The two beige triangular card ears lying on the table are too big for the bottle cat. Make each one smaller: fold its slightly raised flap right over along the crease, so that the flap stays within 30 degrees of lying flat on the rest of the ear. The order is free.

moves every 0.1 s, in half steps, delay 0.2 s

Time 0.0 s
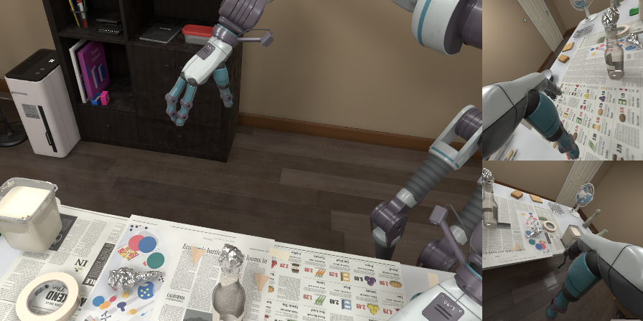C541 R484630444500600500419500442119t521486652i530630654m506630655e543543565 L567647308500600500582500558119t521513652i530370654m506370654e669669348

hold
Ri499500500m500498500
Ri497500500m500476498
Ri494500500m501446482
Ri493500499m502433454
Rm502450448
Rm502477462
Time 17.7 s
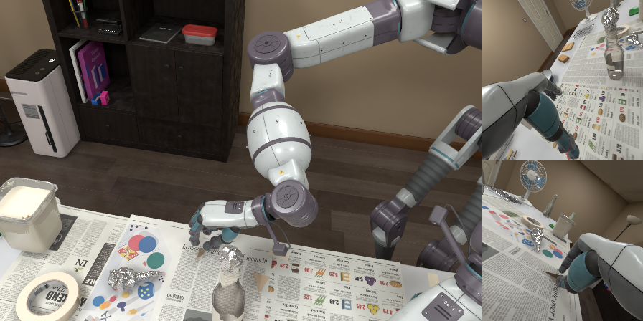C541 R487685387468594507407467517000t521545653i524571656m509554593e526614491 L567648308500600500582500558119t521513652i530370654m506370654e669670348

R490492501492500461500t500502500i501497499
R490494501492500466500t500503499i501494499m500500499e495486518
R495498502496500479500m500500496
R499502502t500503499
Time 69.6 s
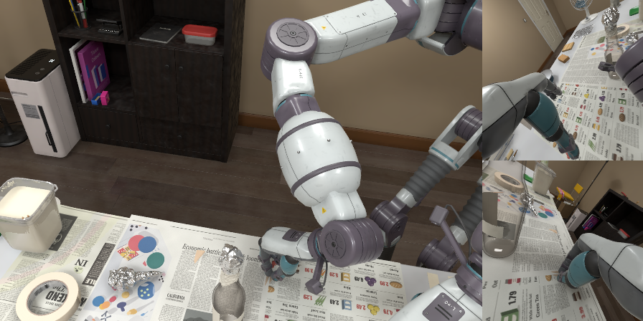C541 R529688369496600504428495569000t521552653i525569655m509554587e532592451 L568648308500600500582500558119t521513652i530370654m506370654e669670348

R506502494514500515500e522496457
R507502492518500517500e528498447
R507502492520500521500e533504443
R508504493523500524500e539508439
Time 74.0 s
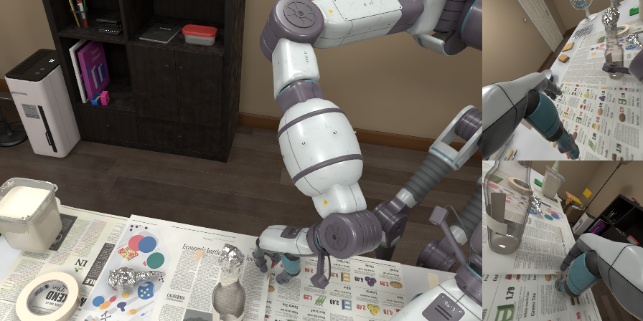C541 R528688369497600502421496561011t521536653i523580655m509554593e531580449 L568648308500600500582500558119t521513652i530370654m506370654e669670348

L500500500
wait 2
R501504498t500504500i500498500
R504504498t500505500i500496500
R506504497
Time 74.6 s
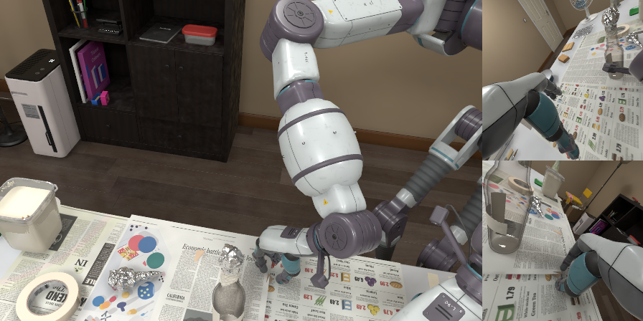C541 R528688369497600502421497561010t521536653i523580655m509554593e531580449 L568648308500600500582500558119t521513652i530370654m506370654e669670348

R507504495503500502500t500505500i500496500
R508502493507500508500t500504500i500496500
R512502491512500516500t500503500i500496500e526498450
R516502488518500524500t500503500i500495500
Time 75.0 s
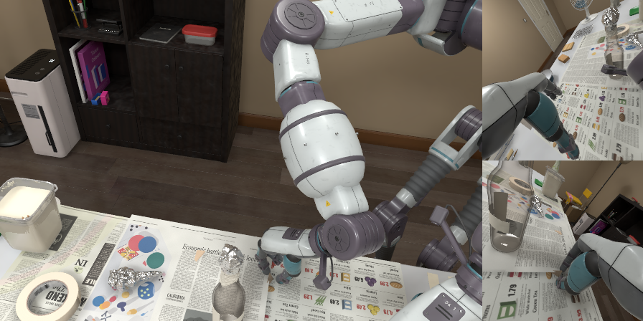C541 R529688369497600502420496561003t521542653i524576655m509554593e532580448 L568648308500600500582500558119t521513652i530370654m506370654e669670348

R517502487524500530500t500503500i501495500
R517504487525500533500i501495500
R514504487525500533500t500502501i501495500
R512504491523500532500t500501501i500495500
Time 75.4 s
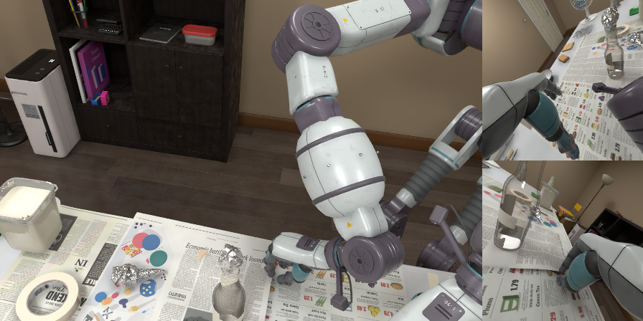C541 R532687367478596517423473558000t521548652i524571655m509554593e542582431 L568648308500600500582500558119t521513652i530370654m506370654e669670348

R511506493521500528500t500499501i500499500
R506504497513500517500t501502499i501494498m500500499
Rt501505498i502490497m500500496
R499502502
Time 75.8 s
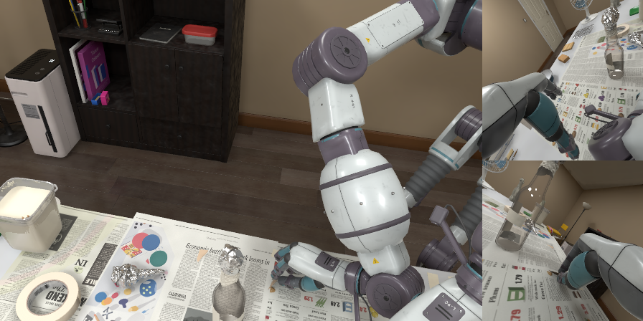C541 R533687366461587530431450553000t521550653i524569656m509554593e550586422 L568648308500600500582500558119t521513652i530370654m506370654e669670348

Rm500500496
Rm500500496
Rt500505499m500500496
R500502500i501493498
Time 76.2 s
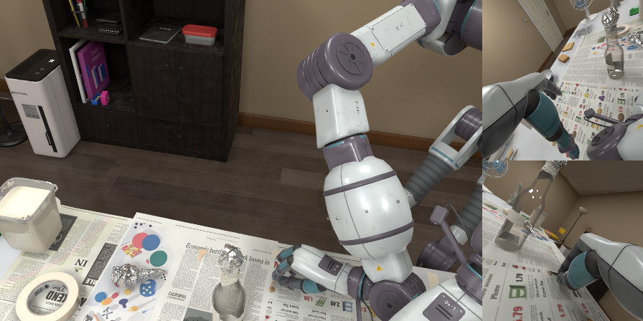C541 R533687366458585532432448551000t522550653i525567656m509554588e551587420 L568647308500600500582500558119t521513652i530370654m506370654e669670348

R500500500t500502499i500496498m500500501
R500498500498500499500t500497500i500501499m500500505
R494494503491498488500t500493500i499506499m500500507e470496533
R486488508483494477500m500500506
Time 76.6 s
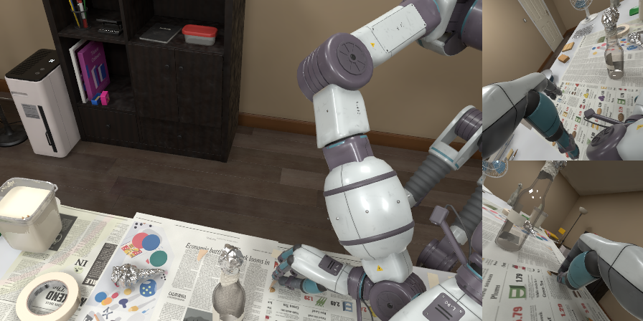C541 R533687366458585532432448551000t522550653i525567656m509554585e551587420 L568648308500600500582500558119t521513652i530370654m506370654e669670348

R484486512480496470500t500495500i499506500
R492486507478500469500i500502500 L499498502
R495490504477504471500
R495492504477506471500e460486567
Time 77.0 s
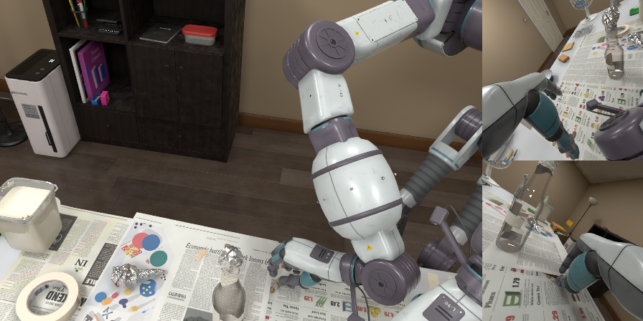C541 R532685366470593522424463554000t521544653i524573655m509554593e543584430 L568648308500600500582500558119t521513652i530370654m506370654e669670348

R493492505477508468500e463490566
R493492505477506471500e465496565
R494498506487504483500
R499500502
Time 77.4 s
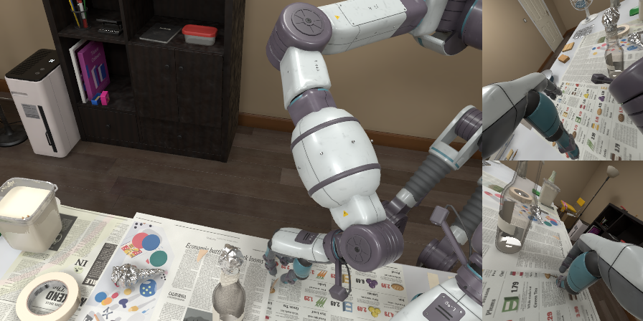C541 R531683366495600504422494562001t521543653i524573655m509554593e532581448 L568647308500600500582500558119t521513652i530370654m506370654e669670348

hold
L501502498
R499500502501498498500t500501500 L500500500
R503500499499486497500t500504500i500497500
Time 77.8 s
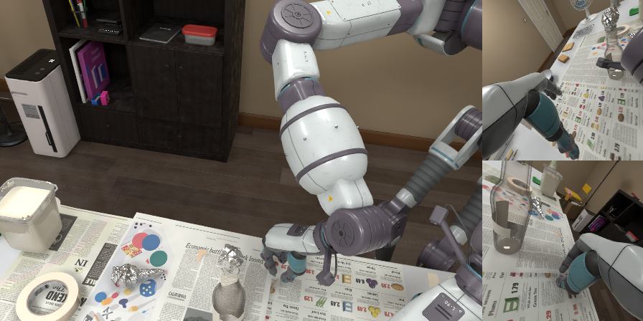C541 R531683367500600500422500563001t521543653i524573655m509554593e531582450 L568648308500600500582500558119t521513652i530370654m506370654e669670348

R505502496498478496500
R504504498498484499500i500497500
R501506498t500503500i500496500
R501508498t500503500
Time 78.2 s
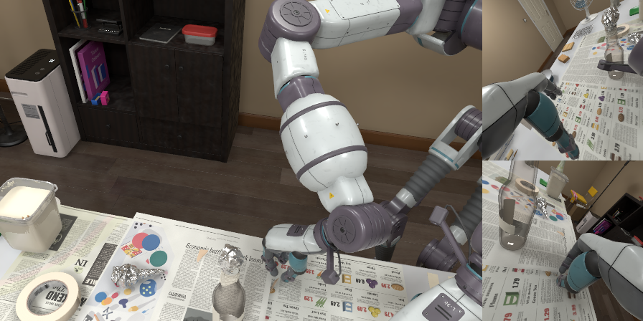C541 R532684366502600499416502555000t521546653i524571655m509554593e530581451 L568648308500600500582500558119t521513652i530370654m506370654e669670348

R500510500i501496500
R504510498t500503500i501496500
R507512495t500499500i500499500
R509510496t500503499i500497499m500500498
